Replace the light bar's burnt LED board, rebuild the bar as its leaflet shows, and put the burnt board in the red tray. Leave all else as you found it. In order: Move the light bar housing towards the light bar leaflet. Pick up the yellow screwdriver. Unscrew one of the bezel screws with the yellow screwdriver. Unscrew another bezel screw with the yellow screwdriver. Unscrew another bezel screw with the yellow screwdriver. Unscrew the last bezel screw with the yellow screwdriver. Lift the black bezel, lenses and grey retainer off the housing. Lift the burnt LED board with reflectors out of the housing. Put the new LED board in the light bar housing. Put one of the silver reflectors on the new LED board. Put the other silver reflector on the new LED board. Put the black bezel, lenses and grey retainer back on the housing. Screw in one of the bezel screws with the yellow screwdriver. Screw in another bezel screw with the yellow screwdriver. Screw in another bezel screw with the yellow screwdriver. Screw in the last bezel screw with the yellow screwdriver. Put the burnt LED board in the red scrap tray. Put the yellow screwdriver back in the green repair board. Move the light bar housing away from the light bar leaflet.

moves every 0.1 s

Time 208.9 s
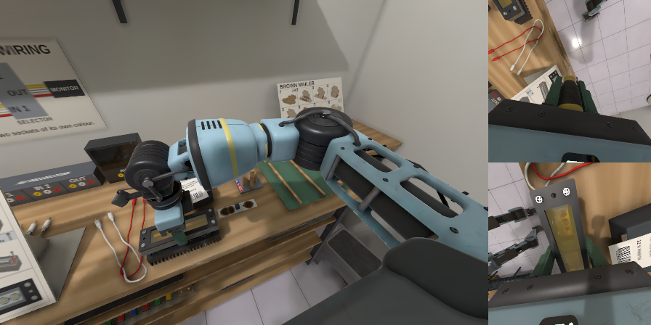C539 R463601305500600500463500593056e539540319 L409555256500600501475500403029e368524194 E479539

hold
R500500500
R500501500
R500504500
R500506500
R500507500
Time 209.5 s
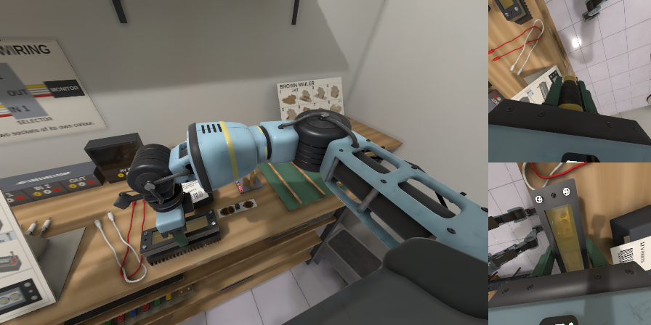C539 R463603305500600500464500593056e539541319 L409555256500600501475500403029e368524194 E479539

R500507500
R500508500
R500508500
R500506500
R500504500
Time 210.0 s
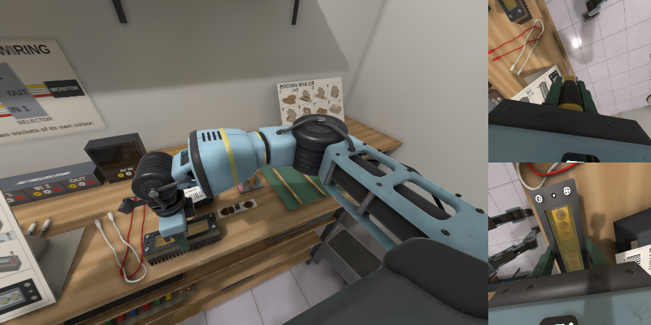C539 R463607305500600500464500593056e539543319 L409555256500600501475500403029e368524194 E479539

hold
R500501500
hold
hold
R500502500500500500519
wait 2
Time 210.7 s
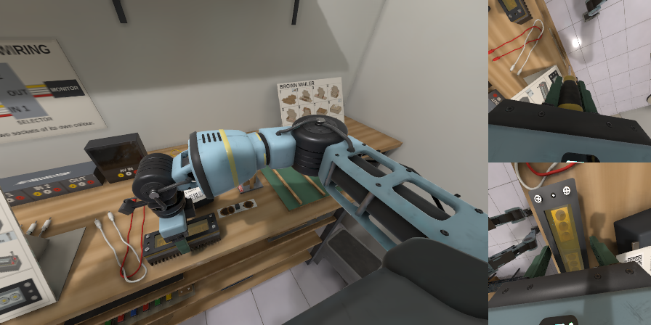C539 R463608305500600500464500593075e539543319 L409555256500600501475500403029e368524194 E479539

hold
R500497500
R500494500e500493500
R500487500
R500478500
R504471500
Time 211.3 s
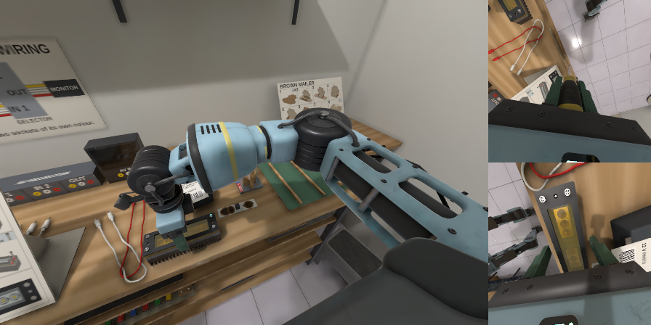C539 R463602305500600500464500593075e539539319 L409555256500600501475500403029e368524194 E479539

R511470501
R523474502 L503499502500498500500
R537480503 L507498506500494500500
R548485504 L513498513499491500500
R554487505 L520499520499490500500
